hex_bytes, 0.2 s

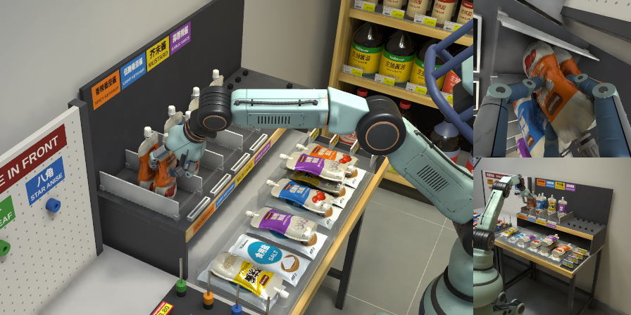R -125 936 1223, -45 84 31, -70 -54 47, 39, tips 0 -25 147, 25 13 147, -26 13 147. Base. Camera 1214, 3 60 80, 100 -4 0

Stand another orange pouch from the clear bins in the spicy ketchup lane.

7FB8157D1800800800D52800800800800800800800800800800800800
